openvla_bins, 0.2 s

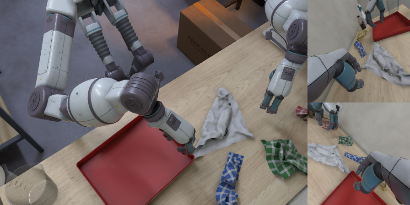R 73 124 864, 1 50 87, 84 46 -27, 27, tips 22 34 153, 30 81 154, 6 82 154. L 404 -8 953, 1 51 86, 35 -81 47, 29, tips 21 -33 153, 30 -83 154, 6 -83 154. Base. Camera 1790, 0 -50 -87

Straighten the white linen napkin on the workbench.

128 128 128 128 128 128 58 128 128 128 128 128 128 128 128 128 121 128 131 128 118 111 64 128 128 128 128 128 128 128 128 128 128 128 128
